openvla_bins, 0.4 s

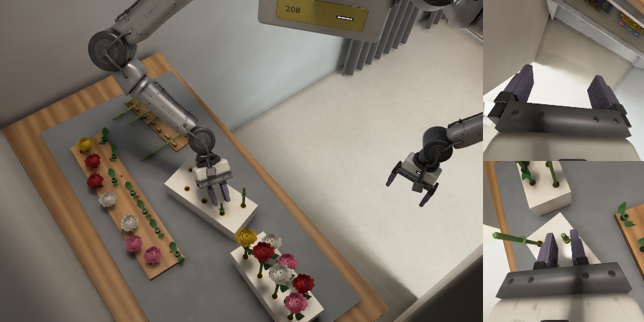R -59 105 1324, 29 94 17, -92 32 -23, 24. L 470 83 1351, -23 73 65, -79 -53 31, 94. Base. Camera 2131, 2 -54 -84

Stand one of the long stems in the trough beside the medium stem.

114 102 137 134 131 134 49 128 128 128 128 128 128 255 128 128 128
